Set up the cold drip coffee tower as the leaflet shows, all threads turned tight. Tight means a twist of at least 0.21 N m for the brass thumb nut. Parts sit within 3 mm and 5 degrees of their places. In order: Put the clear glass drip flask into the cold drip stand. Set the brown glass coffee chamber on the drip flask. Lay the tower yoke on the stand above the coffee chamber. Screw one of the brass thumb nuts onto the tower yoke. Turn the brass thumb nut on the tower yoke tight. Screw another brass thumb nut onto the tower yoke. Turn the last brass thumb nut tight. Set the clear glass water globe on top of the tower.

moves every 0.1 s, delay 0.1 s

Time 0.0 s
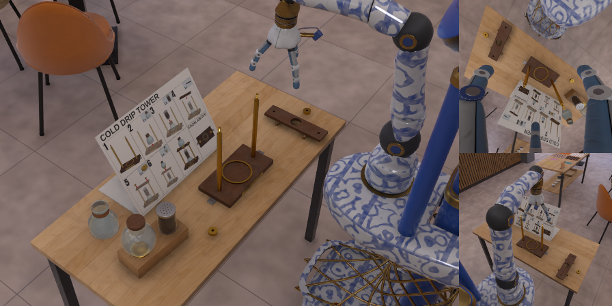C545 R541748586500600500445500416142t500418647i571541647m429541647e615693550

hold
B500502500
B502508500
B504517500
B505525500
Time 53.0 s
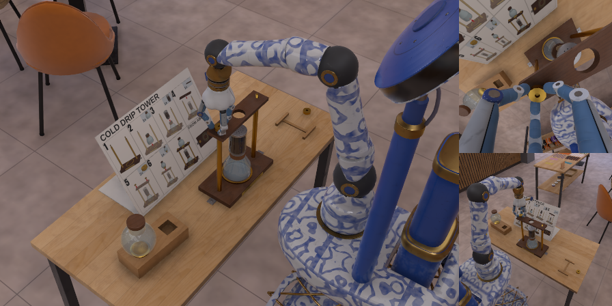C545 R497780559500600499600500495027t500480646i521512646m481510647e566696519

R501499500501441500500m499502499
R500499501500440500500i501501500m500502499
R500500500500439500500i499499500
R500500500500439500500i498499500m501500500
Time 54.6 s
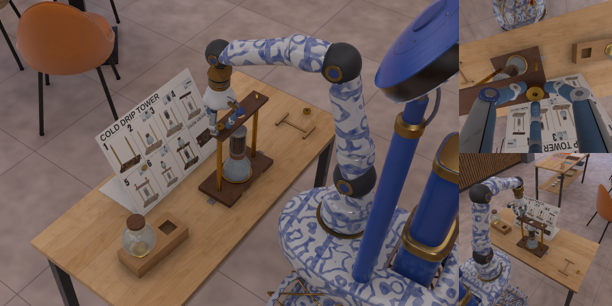C545 R497780559499600500407499463034t500475647i522512646m478512646e568696522

R500500500500440500500
R500500500500439500500
R500500500500439500500
R500500500500440500500
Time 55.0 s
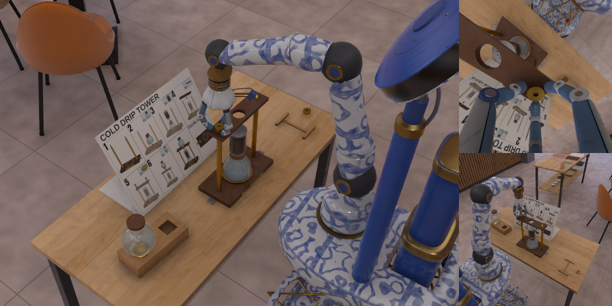C545 R497780559499600500471499404034t500475647i522513647m478512646e568696523

R500499500500440500500
R500499500500440500500
R500500500500439500500
R500500500500443500500
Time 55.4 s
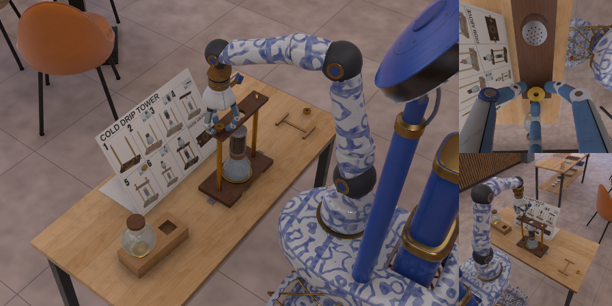C545 R497780559500600500557500418034t500475647i522513647m478512646e569696524

R500500500500464500500
hold
hold
hold
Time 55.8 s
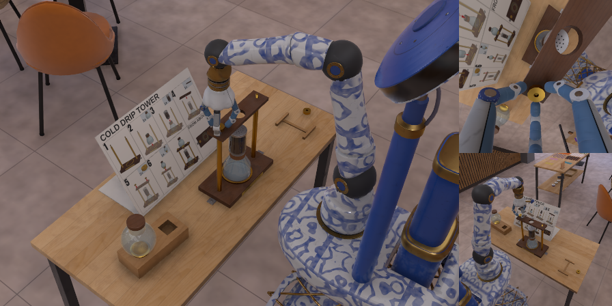C545 R497780559500600500580500440034t500475647i522513647m478512646e569696525

R501500500500502500500t500506500i495497500m503498501
R501500500500504500500
R500500500500506500500t500506499i495497499m504498500
R500499500500507500500t500506500i495496500m505497500
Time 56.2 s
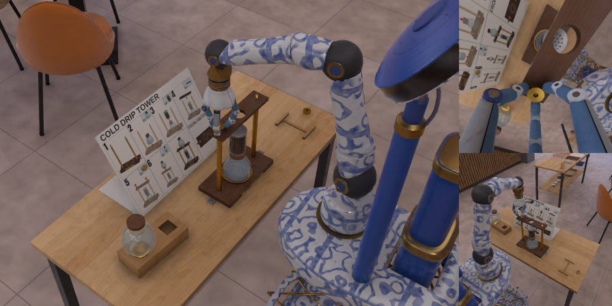C545 R497780559500600500576500436027t500480647i519511647m481511647e569696524

R500499500500510500500t500501500i499499500m505497500
R500500500500516500500t500505498i493496497m506496497
R500500500500533500500t500509495i487494493m510493494
R500500500500550500500t500510495i485493492m511492493
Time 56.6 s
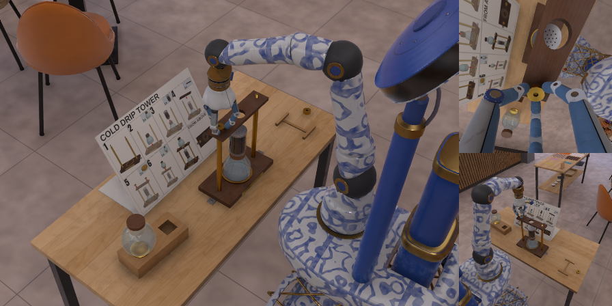C545 R497780559500600500555500417024t500481647i518510647m483511647e569696524

R500500500501558500500t500510495
R500499500501560500500t500511495i485492492m512491493
R499499500500560500500t500513494i483491491m514490492
R499499500500560500500
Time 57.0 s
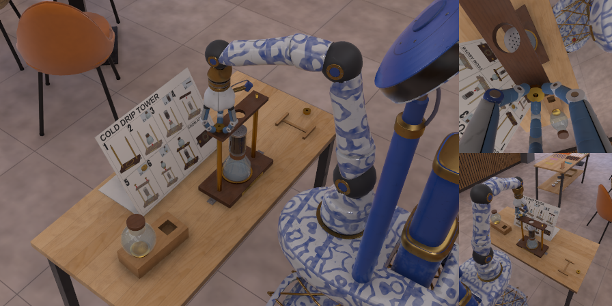C545 R497780559500600500471500404023t500481646i518510647m483510646e568696523

R500499500500560500500
R500499500500560500500
R499499500500560500500
R499499500500560500500
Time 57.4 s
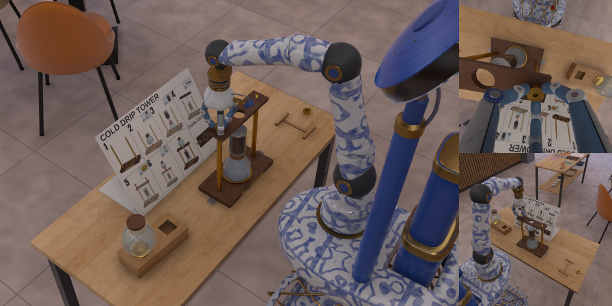C545 R497780559500600500408500462023t500481646i518510647m483510646e568696522

R499499500500560501500
R499499500500560501500
R499499500500560500500
R499499500500560500500
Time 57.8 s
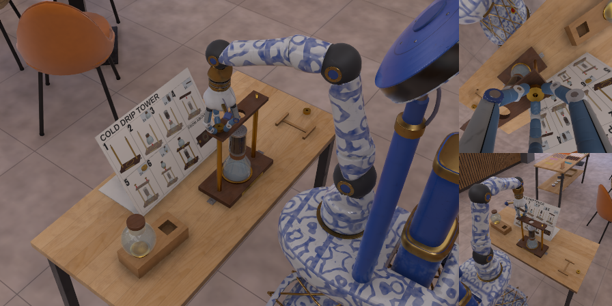C545 R497780559500600500412500548023t500481647i517510647m483510646e567696521

R500499500500560500500
R500499500500560500500
R499499500500560500500m514490492
R499499500500560500500
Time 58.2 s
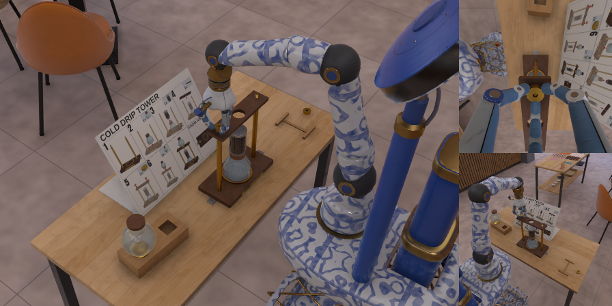C545 R497780559500600500482500598023t500481647i517510646m483510646e567696520

R500499500500561500500
R500499500500561500500
R500499500500560500500
R500499500500560500500
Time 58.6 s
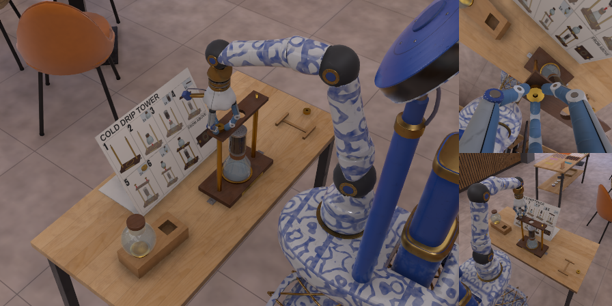C545 R497780559500600500565501576023t500481646i516510646m482510646e566696519

R500499500500560500500
R499499500500560500500
R499499500500560499500i485490492m515489492
R499499500500556499500
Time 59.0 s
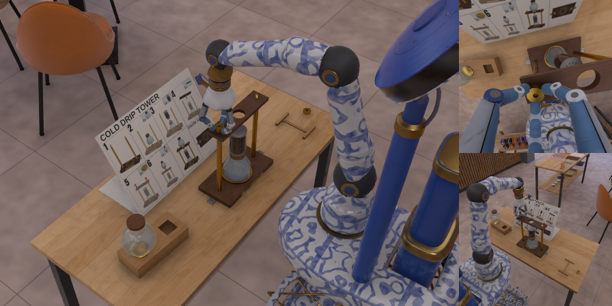C545 R497780559500600500600500497023t500481646i516511646m482510646e566696518

R499499500500535500500
R500498500500513500500
hold
R499499500
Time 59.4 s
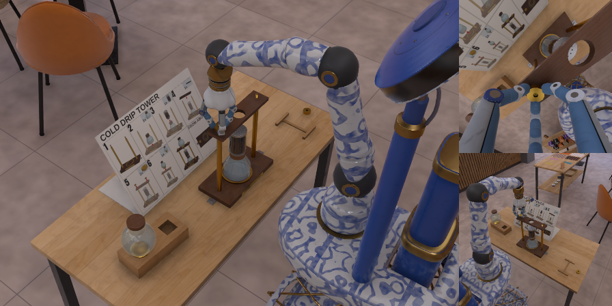C545 R497780559500600500594500466023t500481646i517511647m482510646e565696518

Rt500508496i490493495m509492495
R499499500500498500500t500503499i497497499m503497499
R500499500500495500500t500499500i501500500m499500500
R500499500500491501500t500499500i501500500m499501500
R500499500500484501500t500498500i501501500m499501500
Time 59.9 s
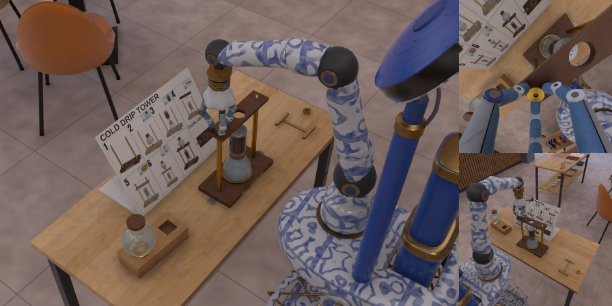C545 R497780559499600500596500472026t500480647i519512647m481511647e566696518

R500499500500467500500t500498499i502500499m498501499
R500500500501450500500t500495500i504501499m496502500
R500500500500441500500m497502500
R500500500500440500500i502501500m498501500
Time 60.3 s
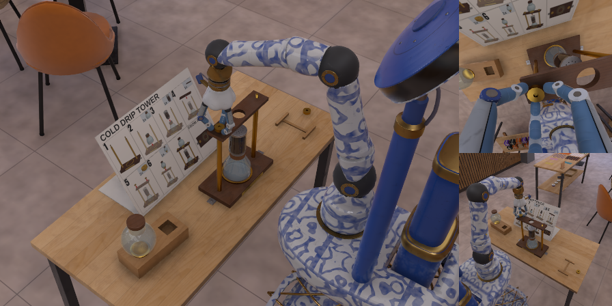C545 R497780559500600500593500537033t500476646i522513647m478512647e566696518

R500500500500440500500
R500500500500440500500
R500500500500439500500
R500500500500439500500
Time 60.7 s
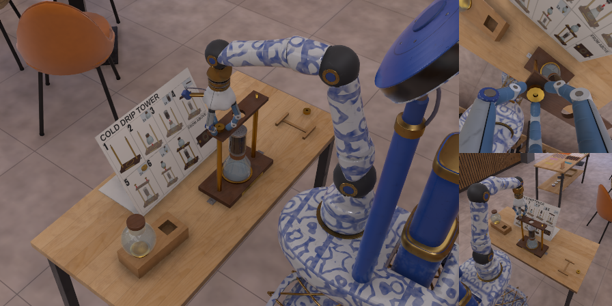C545 R497780559500600500530500596035t500475647i522513647m478513647e566696519

R501499500500440500500
R500500500500440500500
R500500500499440500500
R500500500499439500500
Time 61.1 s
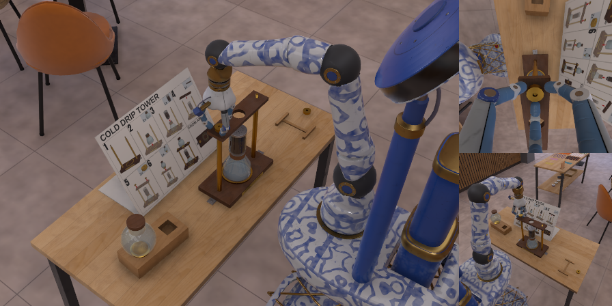C545 R497780559500600500444500583035t500475647i522513647m478513647e567696520

R500500500500439500500
R500500500500440500500
R500500500500440500500
R500500501500440500500
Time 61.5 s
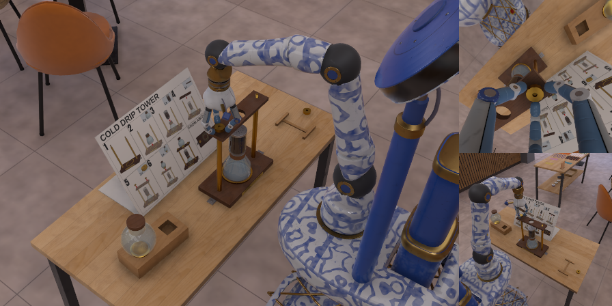C545 R497780559500600500400500508035t500475647i522513647m478513647e567696521

R500500500500439500500
R500500500500439500500
R500499500500440500500
R500499500500440500500
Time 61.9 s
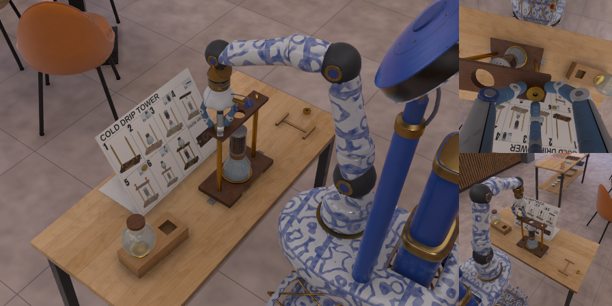C545 R497780559500600500432500427035t500475647i522513647m478513647e568696522

R501500500500440500500
R500500500500440500500
R500500500500439500500
R500500500500439500500
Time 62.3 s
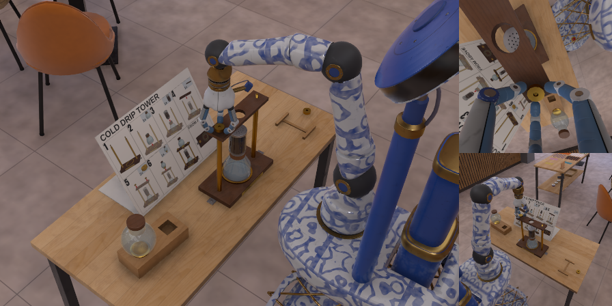C545 R497780559500600500515500401035t500475647i522513647m478513647e568696523

R500500500500440500500
R500500500500444500500
R500500500500464500500
hold
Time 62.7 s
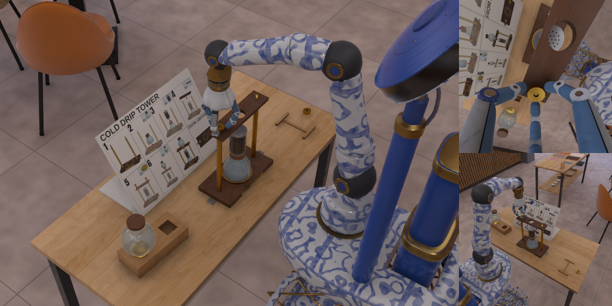C545 R497780559500600500578500438035t500475647i522513647m478513647e569696524

hold
hold
R500499500500502500500t500505500i496497500m504498500
R500499500500504500500
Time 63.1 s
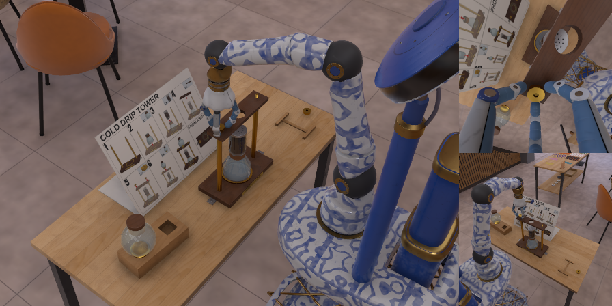C545 R497780559500600500578500438034t500475647i522513647m478512647e569696524

R500500500500506500500t500505500i496497500m504498500
R501500500500507500500t500505500i495497500m504498500
R501500500500510500500t500501500i499500500m504498500
R500500500500516500500t500501499i498500499m501500499
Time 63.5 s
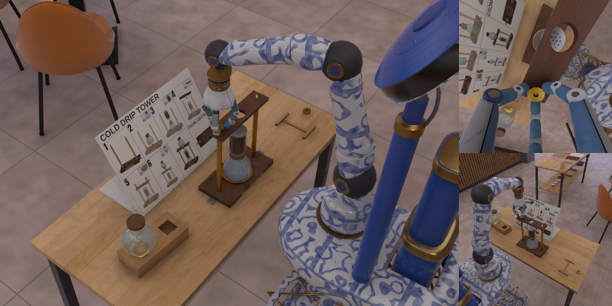C545 R497780559500600500571500430025t500479647i519510647m482511647e569696524

R500500500500533500500t500506497i492497496m507496497
R500500500500550500500t500512495i485493493m512492494
R500500500500558500500t500514494i482491491m516489491
R500499500500560500500
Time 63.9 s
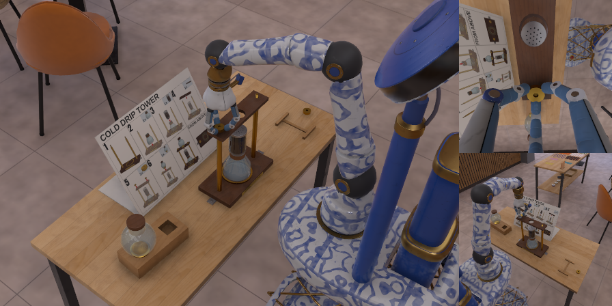C545 R497780559500600500514500401023t500481646i518509646m483511646e568696523

R499499499500560500500
R499499500500560500500i482493491
R499499500500560500500
R499499500500560500500i482494491m514489491
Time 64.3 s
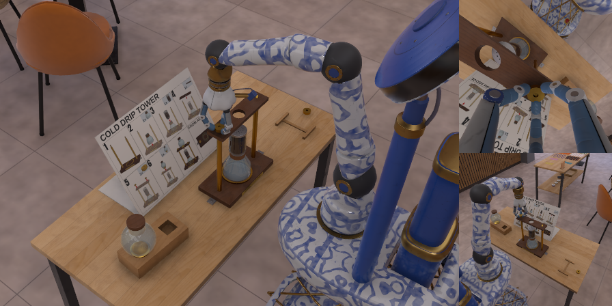C545 R498780559500600500432500427022t500481646i518508646m484511646e568696522

R499499500500560500500
R499499500500560500500
R499499500500560500500
R499499500500560500500
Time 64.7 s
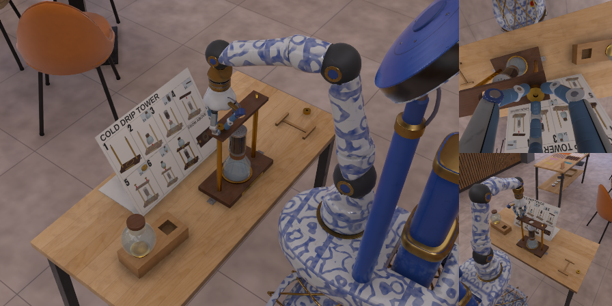C545 R498780559500600500400500495022t500481646i518508646m483510646e567696521

R499499501500560500500
R499499501500560500500
R499499501501560500500
R500499501501560500500i483495492m515489492
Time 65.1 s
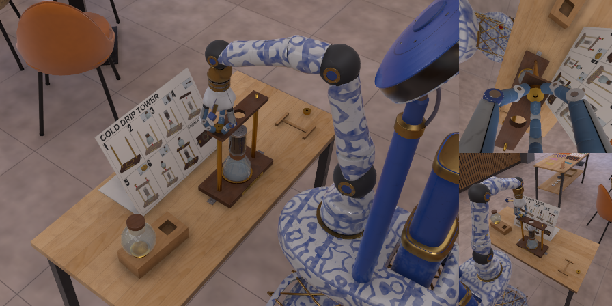C545 R497780559500600500442500581022t500481646i517508646m483510646e567696520

R500499501500560500500
R500499501500560500500
R500499501500560500500
R500499501500560500500
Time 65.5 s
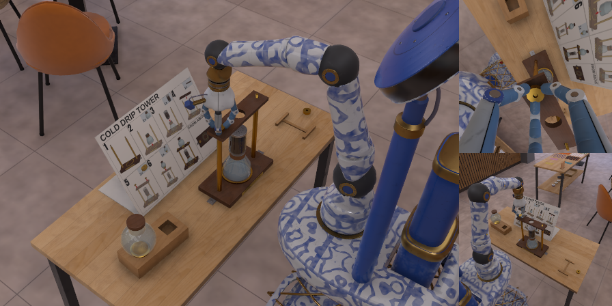C545 R497780559500600500527500596022t500481646i516509646m482510646e566696519

R501499500500560500500
R501499500501560500500
R501499500501560500500
R500499500500560500500
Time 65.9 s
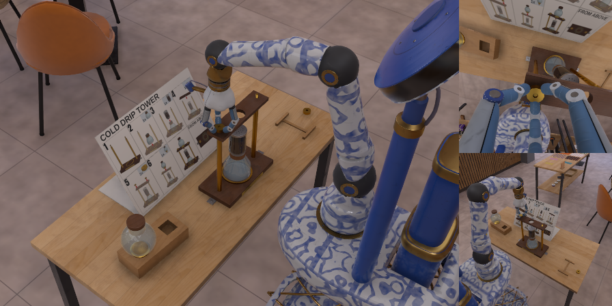C545 R497780559500600500592500540022t500481646i516509646m482510646e566696518

R500499500500560500500
R500499499500556500500
R500499499500536500500
hold
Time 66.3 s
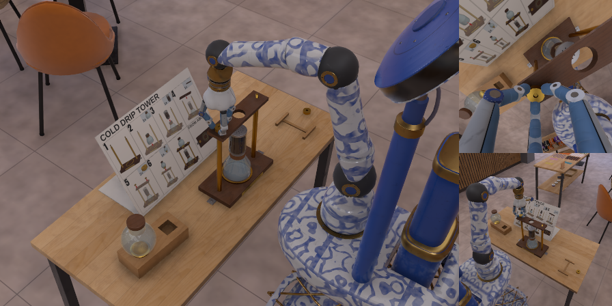C545 R497780559499600500594501467022t500481646i516510646m482510646e565696517

hold
Ri484493492m517489490
Rt500509496i488495494m513492493
R500499499500498500500t500503499i496498498m504497498
R500499499500495500500t500499500i500501500m499500500
R500499499500491500500t500499500i501501500m499501500
